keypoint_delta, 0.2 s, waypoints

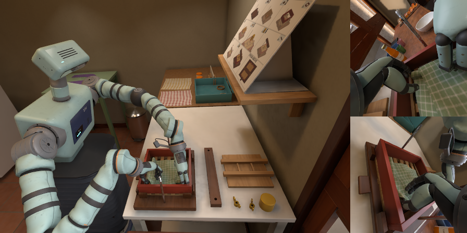R -144 606 480, 0 100 0, 83 0 56, 29, tips 13 19 104, 17 60 105, 4 60 105. L -23 606 473, 1 100 0, -30 1 95, 29, tips 13 -19 105, 17 -60 105, 3 -60 105. Base. Camera 1455, -4 55 84, 100 8 0

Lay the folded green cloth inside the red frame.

R500500499504501503497501498t500500500i500499500m500500500 L501481498497500504500500496t500500500i501500500m500493501 B500500500
